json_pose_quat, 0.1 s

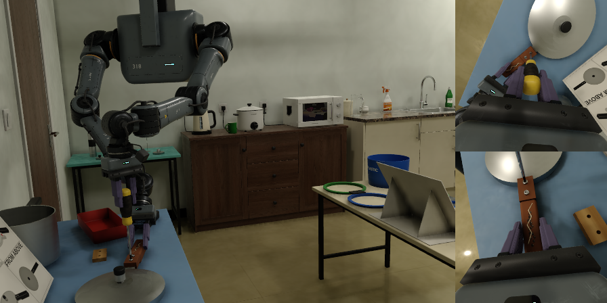R 525 75 35, 69 17 -71, 24 -97 0, 34. L 629 99 206, -1 1 -100, 80 -60 -1, 29. Base. Camera 1608 592 513, -96 -20 -17, -20 98 -4
{"right": {"position": [0.525, 0.075, 0.035], "rotation": [0.046, -0.918, -0.109, -0.379], "gripper": 0.034}, "left": {"position": [0.629, 0.099, 0.206], "rotation": [0.005, -0.894, -0.447, 0.001], "gripper": 0.029}, "base": [0.000, 0.000, 0.000]}

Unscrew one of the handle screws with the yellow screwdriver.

{"right": {"rotation": [0.046, -0.917, -0.110, -0.380], "gripper": 0.000}, "left": {"position": [0.628, 0.100, 0.203], "rotation": [0.000, -0.749, -0.662, -0.002], "gripper": 0.000}}
